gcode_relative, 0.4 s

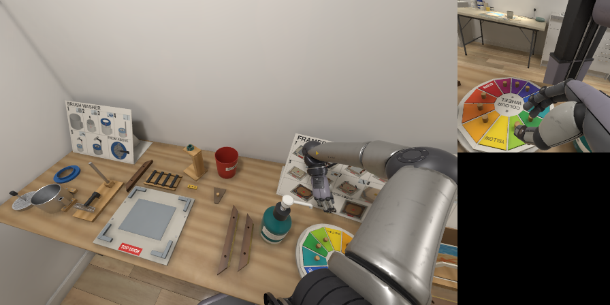R 275 -448 167, -44 -44 -78, -71 70 0, 21, tips 12 23 104, 20 57 106, 6 56 105, -8 34 55. Base. Camera 128 -27 697, 67 -21 -71, -30 -95 0

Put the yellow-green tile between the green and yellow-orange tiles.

G91 G1 X11.9 Y12.6 Z1.2 A-0.5 B0.3 C-2.0 S20.8
